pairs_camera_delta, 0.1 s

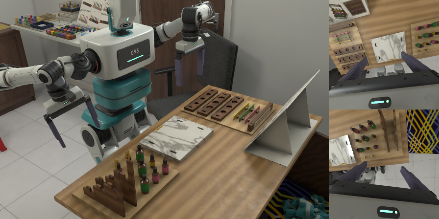R -302 87 1234, 22 79 58, -80 49 -35, 128. L 106 -134 1438, 3 86 50, -66 39 -64, 128. Base. Camera 922, -3 -86 -51

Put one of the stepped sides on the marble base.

R: position x=+8 y=+9 z=+7 rotation rx=+1.2 ry=-1.5 rz=-1.6 | base forward=+0 left=+0 turn_left=+0.0
